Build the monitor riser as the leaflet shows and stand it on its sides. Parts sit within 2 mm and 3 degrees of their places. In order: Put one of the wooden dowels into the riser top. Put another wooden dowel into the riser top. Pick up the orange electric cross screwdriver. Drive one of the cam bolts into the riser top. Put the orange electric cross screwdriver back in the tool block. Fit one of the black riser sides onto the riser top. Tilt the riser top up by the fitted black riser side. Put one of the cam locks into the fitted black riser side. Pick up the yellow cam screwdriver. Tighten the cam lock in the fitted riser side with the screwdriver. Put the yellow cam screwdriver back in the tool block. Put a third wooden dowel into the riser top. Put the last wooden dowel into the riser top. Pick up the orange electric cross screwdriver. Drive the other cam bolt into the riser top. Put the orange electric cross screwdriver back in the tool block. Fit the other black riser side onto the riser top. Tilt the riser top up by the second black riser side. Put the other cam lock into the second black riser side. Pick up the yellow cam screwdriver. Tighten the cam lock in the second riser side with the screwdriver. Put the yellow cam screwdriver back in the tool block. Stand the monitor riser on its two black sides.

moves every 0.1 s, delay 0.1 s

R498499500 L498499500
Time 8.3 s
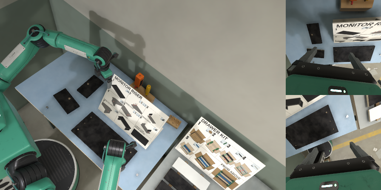C560 R505788313499600499561500421110e487748223 L481772424500600500562500421110e395731457

R498498500 L498498500
R499495500e501495501 L498495500e502497499
R499490500e501490502 L499491500e502492499
R498486500e501485502 L499486500e502488499
R498482500e501482501 L498483500e502485499
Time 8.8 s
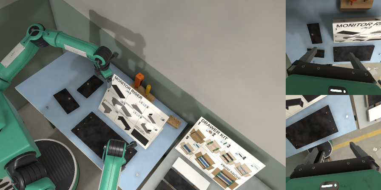C560 R505786313499600499561500421110e487747223 L481770424500600500562500421110e395729457

R498478501e501479502 L498479500e502481499
R499474501e501477502 L498475500e502479499
R499473500e501476502 L498473500e502478498
R498475500e501477502 L498475500e502479498
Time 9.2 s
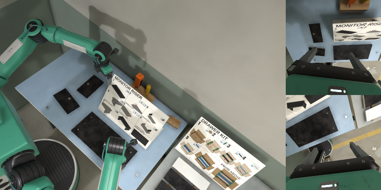C560 R505776313499600499561500421110e487736224 L481760424500600500562500421110e395718457

R498477500e501478502 L498477500e502480499
R499478500e501478501 L499478501e502480499
R499478500e501477501 L499478501e502479499
R498478500e501477501 L498478500e502479499
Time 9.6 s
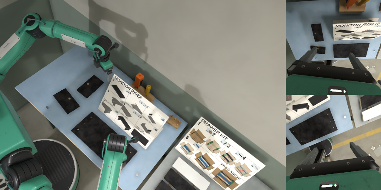C560 R505766313499600499561500421110e487727224 L481750424500600500562500421110e395709457

R498477500e501477501 L498477500e502479499
R498476500e501476502 L498476500e502479499
R498476501e501476502 L498476500e502479499
R499477501e501477502 L498478500e502479499
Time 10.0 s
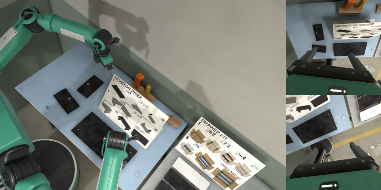C560 R505758313499600499561500421110e487719224 L481742424500600500562500421110e395702457

R499477500e501478502 L498478500e502480499
R498478500e501478501 L498478500e502480499
R498477500e501477501 L498477500e502479499
R498477500e501476501 L498477501e502479499
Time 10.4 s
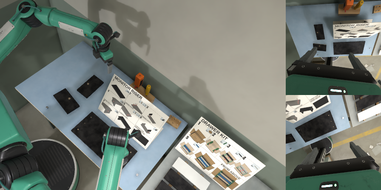C560 R505749313499600499561500421110e487710224 L481732424500600500562500421110e395693457

R498476500e501476502 L498476501e502479499
R498478500e501477502 L498478500e502480499
R498478500e501478502 L498479500e502480499
R498478500e501478502 L498479500e502481499
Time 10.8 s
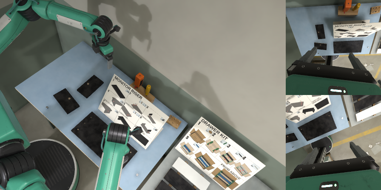C560 R505739313499600499561500421110e487701224 L481723424500600500562500421110e395683457

R498478501e501478502 L498478500e502480499
R498478501e501478502 L498478500e502480499
R498478500e501478502 L498478500e502480499
R499478500e501478501 L498478500e502480499
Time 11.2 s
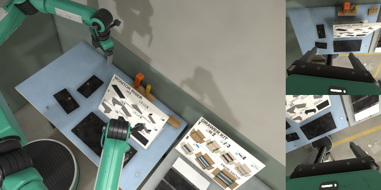C560 R505730313499600499561500421110e487692224 L481714424500600500562500421110e395674457

R498478500e501478502 L498478500e502480499
R498478500e501477502 L498478501e502480499
R498479500e501478501 L498479501e502481499
R498482500e501479501 L498483500e502483500
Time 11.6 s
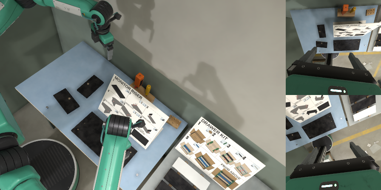C560 R505721313499600499561500421110e487683224 L481705424500600500562500421110e395665457

R498485500e501482501 L498487500e502485500
R498490501e501487501 L498490500e502490500
R498495501
hold
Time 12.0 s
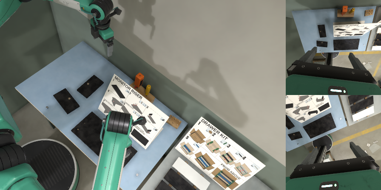C560 R505715313499600499561500421110e487675223 L481699424500600500562500421110e395658457

hold
hold
hold
B501499501
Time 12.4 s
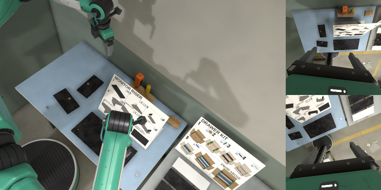C560 R505715313499600499561500421110e487675223 L481699424500600500562500421110e395658457

B503493503
B508484507
B513473512
B518464517
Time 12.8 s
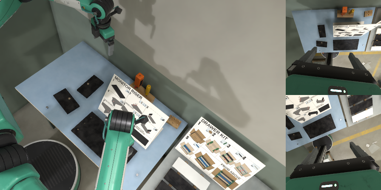C560 R508715314500600499563499422110e491675223 L483699424501600500563499422110e397658456

B522455521
R502500497 B525449523
B528444525
B530441527
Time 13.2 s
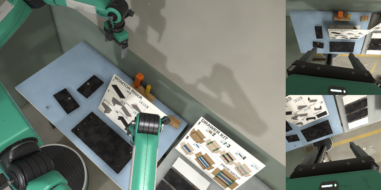C560 R533715313499600499568500427110e523676222 L500699421500600500568500427110e412658447

B531439529
B530440528
L498499501 B529442527
B527447525
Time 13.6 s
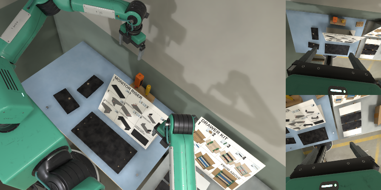C560 R560715315499600499574500433110e556675224 L518699421500600500574500433110e427658439

B524453522
B519461518
B515469514
B510479510
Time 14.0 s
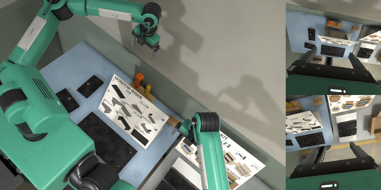C560 R578715318499600499578500437110e580675227 L530699421500600500578500437110e437658434

B505490504
hold
hold
hold
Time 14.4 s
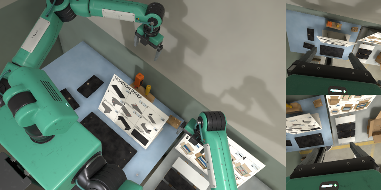C560 R580715319499600499578500437110e583675228 L531699421500600500578500438110e439658434

hold
hold
hold
L498499499499499499500
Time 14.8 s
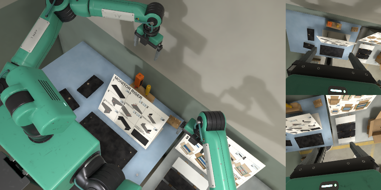C560 R580715319499600499578500437110e583676227 L532699421500600500578500438110e440658433

L497500496497498498500
L498501492495496497500e498502502
L501502488492493496500e497501502
L504502484489490494500e495501503
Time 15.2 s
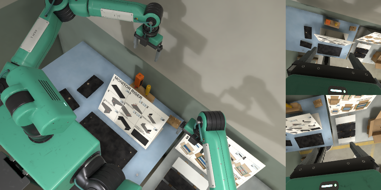C560 R580715319500600499578500437110e583675227 L532700419504600495581494442110e439659434

L505503479486487494500e493502504
L505501475483485494500e491505506
L505497472479482494500e489506507
L505494471475479494500e487506508
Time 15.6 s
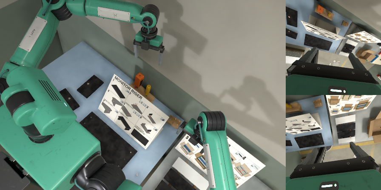C560 R580715319499600499578500437110e583675227 L535701409516596475589476462110e435659436

L505490470472476496500e484506509
L506485470468473498500e485506509
L507480472464471501500e483507509
L508475476461469504500e482508509
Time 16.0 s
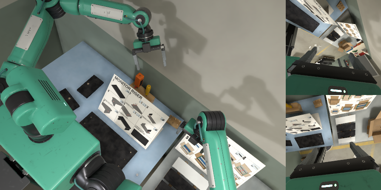C560 R580715319499600499578500437110e583675227 L539696397536577447593465511110e428661439

L508471483457467507500e480508509
L509468492454465510500e478511510
L508468503451464514500e478510509
L508471513447464516500e476511509
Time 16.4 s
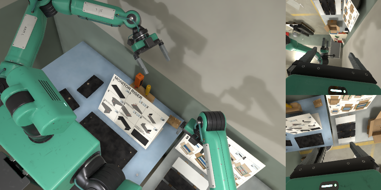C560 R580715319499600499578500437110e583676227 L544682392564537433570509571110e417664444

L507476525444464518500e476511508
L504485536442465520500
L501496545441465522500
L496509551440465523500
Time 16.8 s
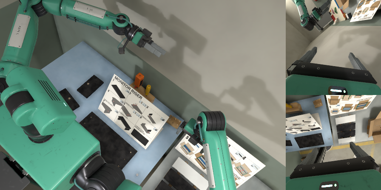C560 R580715319499600499578500437110e583676227 L546676406589509456519582554110e406668446

L489521553440464523500
L481535553441463523500
L472547550442463523500
L463557543445463522500e475509502
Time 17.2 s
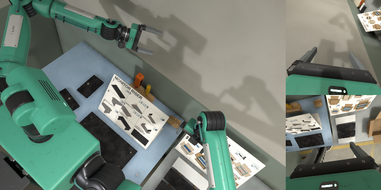C560 R580715319499600499578500437110e583676227 L539690428598518498482593468110e394672448

L454564535448462523500e476508501
L447567525451462523500e478507500
L440567514455463523500e478507499
L435564504460463523500e481505498
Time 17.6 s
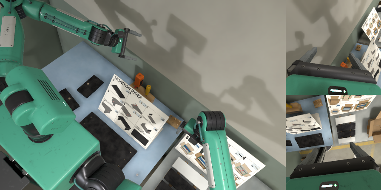C560 R580715319499600499578500437110e583675227 L520715439584551521493547412110e386675448

L431558495465465524500
L431550488470467523500
L432543482474469523500
L436534479479473522500
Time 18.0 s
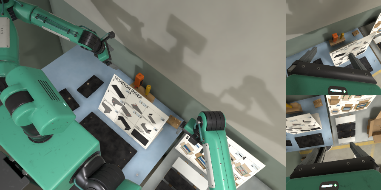C560 R580715319499600499578500437110e583676227 L491739435550584521535502406110e376678447

L441526478482476521500
L445520479485479520500
L453514480489482518500
L460510482491486515500
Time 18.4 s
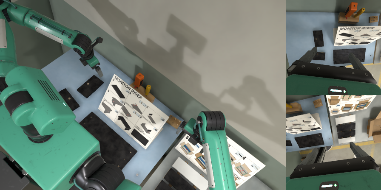C560 R580715319499600499578500437110e583676227 L465751424515599507568495427110e369681445

L468506485493489512500
L476503489495492509500
L485501493497496506500
L493500496499498503500
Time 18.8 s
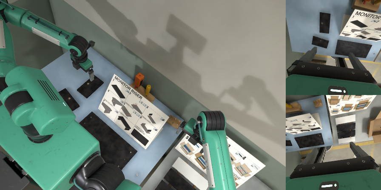C560 R580715319499600499578500437110e583676227 L455753419502600500577499436110e366682444

hold
hold
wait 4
L498499500
hold
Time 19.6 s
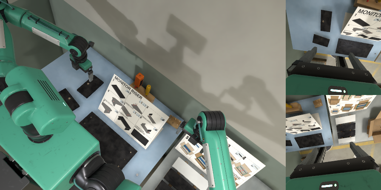C560 R580715319500600499578500437110e583676227 L454753419500600500578500437110e366682444

L498499499
hold
hold
hold
R497499501
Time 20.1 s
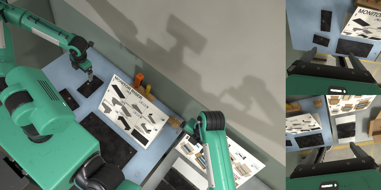C560 R580715319499600499578500437110e583676227 L454753419500600500578500437110e366682444

R494500503502502502500
R490502507503504505500
R485503511505506508500
R480503516506509511500
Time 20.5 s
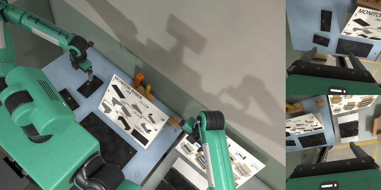C560 R576716322493600503574507433110e583676228 L454753419500600500578500437110e366682444

R475502520507512515500
R471500524508514518500
R467498528508517521500
R465494531507521525500
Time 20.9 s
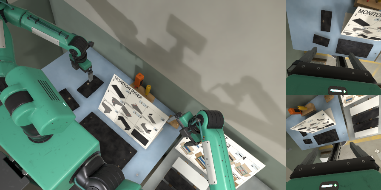C560 R564717332470594517554531422110e585676230 L454753419500600500578500437110e366682444

R463490534506524530500
R464484536504526534500
R467478538501529537500
R472473541498532542500
